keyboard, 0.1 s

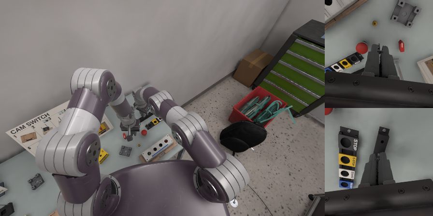R -130 830 516, 0 100 1, -89 -1 46, 7. L -165 753 342, 0 100 0, -100 0 3, 8. Base. Camera 891, 0 82 57, 100 0 0

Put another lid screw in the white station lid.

R> r8 x7 L> x8
